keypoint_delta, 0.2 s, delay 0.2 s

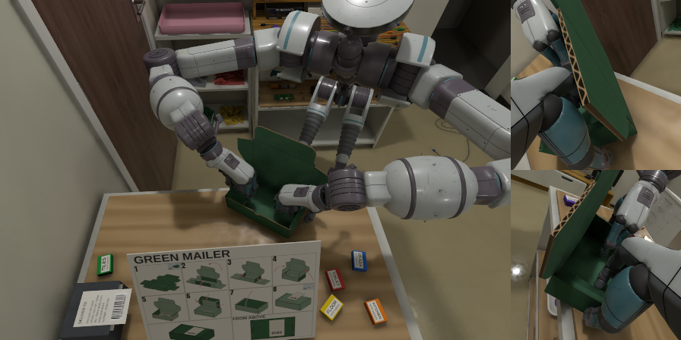R -42 763 508, 0 100 1, 86 0 -50, 21, tips 21 30 153, 22 89 155, 9 53 89. L 120 782 434, 2 100 0, 93 -2 -38, 46, tips 21 -13 153, 21 -103 154, 8 -54 93. Base. Camera 818, 1 79 61, 100 -1 0

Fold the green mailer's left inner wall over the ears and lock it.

R523510486460486524450501529t500502499i500499499m500501503 L497510501510497495502501499t500500500i500496500m500500500 B500500500
